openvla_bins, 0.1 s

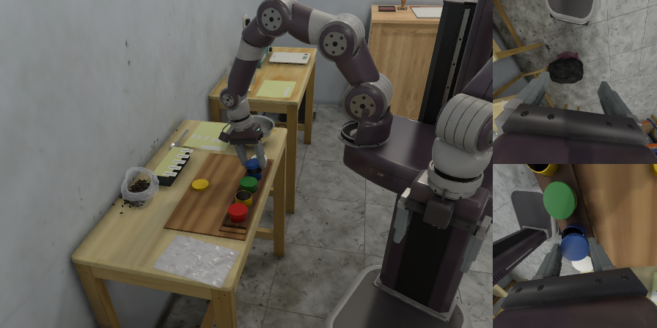R 21 -9 1249, 26 85 45, -87 1 50, 52. L 299 133 637, 4 83 55, 77 32 -55, 94. Base. Camera 755, -4 -83 -55

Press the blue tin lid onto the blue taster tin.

126 131 127 124 133 121 114 128 128 128 128 128 128 255 128 128 128
